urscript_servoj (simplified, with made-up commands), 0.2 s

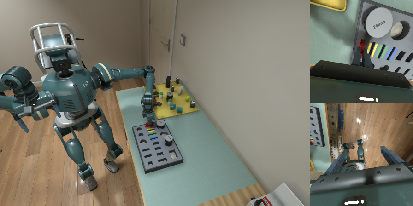R joints 158 40 -120 94 -41 106 -133, 355 -218 455, 0 0 -100, 0 -100 0, 110. L joints 68 72 -76 118 -102 89 111, 385 328 77, 2 5 -100, 91 -42 -1, 6. Torso joints 382. Base. Camera 1002 -220 984, -54 52 -66, 68 73 2
right: servoj([2.7602, 0.7018, -2.0988, 1.6346, -0.7077, 1.8586, -2.3238])
right: rq_move(0)
left: servoj([1.1938, 1.2587, -1.3177, 2.0679, -1.7723, 1.5560, 1.9348])
left: rq_move(240)
set_torso([0.382])
set_base([0.000, 0.000, 0.0000])

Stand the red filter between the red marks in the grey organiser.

left: servoj([1.1815, 1.2568, -1.3239, 2.0646, -1.7849, 1.5420, 1.9355])
set_base([0.000, 0.000, 0.0002])
